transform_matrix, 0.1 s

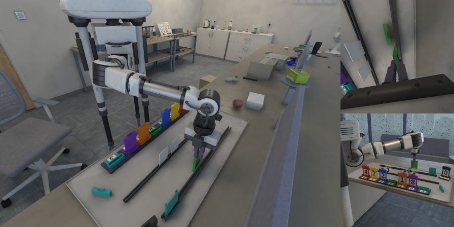R 852 112 117, 0 0 -100, 87 50 0, 7. Base. Camera 1147 -172 567, -73 39 -56, 46 89 2
matrix: -0.501 0.866 0.000 0.852 0.866 0.501 -0.005 0.112 -0.004 -0.002 -1.000 0.117; gripper: 0.007
base: 0.000 0.000 0.000

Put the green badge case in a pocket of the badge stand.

matrix: -0.720 0.694 -0.007 0.831 0.694 0.720 -0.004 0.108 0.003 -0.008 -1.000 0.147; gripper: 0.004
